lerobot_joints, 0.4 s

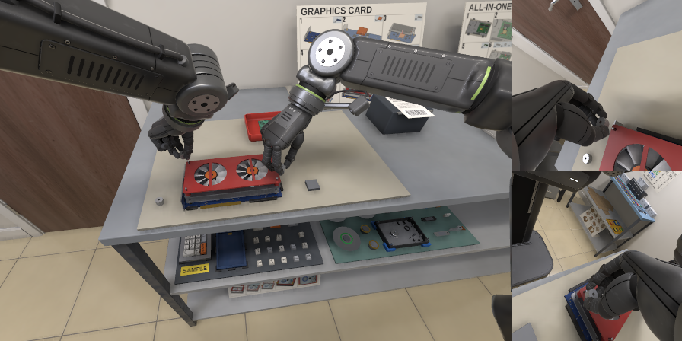R joints 108 44 -99 99 137 -76 -67, 440 -107 82, 0 0 -100, -46 89 0, 7, tips 13 28 104, 20 48 105, 4 48 105, -8 35 47, -18 35 43. L joints 139 10 -132 103 103 -77 125, 508 90 83, 0 0 -100, -63 -78 0, 7, tips 13 -30 104, 20 -50 106, 5 -48 105, -8 -35 47, -18 -35 42. Torso joints 533. Base. Camera 134 -12 386, 70 -10 -71, -14 -99 0
{"right_j1.pos": 108.1, "right_j2.pos": 44.2, "right_j3.pos": -98.5, "right_j4.pos": 99.0, "right_j5.pos": 136.6, "right_j6.pos": -76.2, "right_j7.pos": -66.9, "right_grip.pos": 9, "right_thumb_x.pos": 12.9, "right_thumb_y.pos": 28.0, "right_thumb_z.pos": 104.1, "right_index_x.pos": 20.2, "right_index_y.pos": 47.8, "right_index_z.pos": 105.2, "right_middle_x.pos": 4.5, "right_middle_y.pos": 48.0, "right_middle_z.pos": 104.5, "right_ring_x.pos": -8.0, "right_ring_y.pos": 34.9, "right_ring_z.pos": 47.5, "right_little_x.pos": -18.3, "right_little_y.pos": 34.9, "right_little_z.pos": 43.0, "left_j1.pos": 138.7, "left_j2.pos": 9.8, "left_j3.pos": -132.4, "left_j4.pos": 102.9, "left_j5.pos": 103.1, "left_j6.pos": -77.2, "left_j7.pos": 124.6, "left_grip.pos": 9, "left_thumb_x.pos": 12.7, "left_thumb_y.pos": -29.9, "left_thumb_z.pos": 104.5, "left_index_x.pos": 20.2, "left_index_y.pos": -50.4, "left_index_z.pos": 105.7, "left_middle_x.pos": 4.5, "left_middle_y.pos": -48.5, "left_middle_z.pos": 105.0, "left_ring_x.pos": -8.2, "left_ring_y.pos": -35.5, "left_ring_z.pos": 46.8, "left_little_x.pos": -18.4, "left_little_y.pos": -35.2, "left_little_z.pos": 42.3, "t1.pos": 533.1, "forward.pos": 0.0, "left.pos": 0.0, "turn_left.pos": 0.0}

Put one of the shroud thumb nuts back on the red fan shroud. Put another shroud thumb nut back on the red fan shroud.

{"right_j1.pos": 106.9, "right_j2.pos": 42.2, "right_j3.pos": -97.5, "right_j4.pos": 98.5, "right_j5.pos": 137.6, "right_j6.pos": -78.5, "right_j7.pos": -70.2, "right_grip.pos": 0, "right_thumb_x.pos": 14.7, "right_thumb_y.pos": 40.8, "right_thumb_z.pos": 100.0, "right_index_x.pos": 18.7, "right_index_y.pos": 41.1, "right_index_z.pos": 102.6, "right_middle_x.pos": 4.4, "right_middle_y.pos": 43.0, "right_middle_z.pos": 102.0, "right_ring_x.pos": -8.6, "right_ring_y.pos": 35.5, "right_ring_z.pos": 46.9, "right_little_x.pos": -17.8, "right_little_y.pos": 34.1, "right_little_z.pos": 43.5, "left_j1.pos": 137.9, "left_j2.pos": 7.3, "left_j3.pos": -132.4, "left_j4.pos": 100.3, "left_j5.pos": 105.9, "left_j6.pos": -79.4, "left_j7.pos": 127.7, "left_grip.pos": 0, "left_thumb_x.pos": 14.0, "left_thumb_y.pos": -42.1, "left_thumb_z.pos": 100.4, "left_index_x.pos": 18.2, "left_index_y.pos": -41.4, "left_index_z.pos": 102.7, "left_middle_x.pos": 4.6, "left_middle_y.pos": -44.2, "left_middle_z.pos": 103.0, "left_ring_x.pos": -8.3, "left_ring_y.pos": -35.6, "left_ring_z.pos": 46.7, "left_little_x.pos": -17.9, "left_little_y.pos": -34.4, "left_little_z.pos": 42.8, "t1.pos": 533.1, "forward.pos": 0.2, "left.pos": 0.0, "turn_left.pos": 0.0}
